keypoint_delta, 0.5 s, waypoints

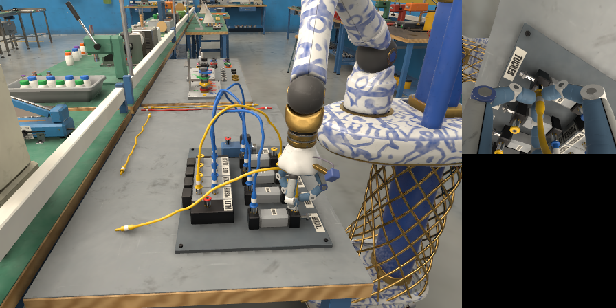R 144 439 628, 0 100 0, -100 0 -5, 14, tips 0 -14 128, 14 5 131, -15 6 132. Base. Camera 1309, 0 45 89, 100 1 0

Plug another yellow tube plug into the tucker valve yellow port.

R500490500516501502485501500t500491504i506506502m495505501 B500500500
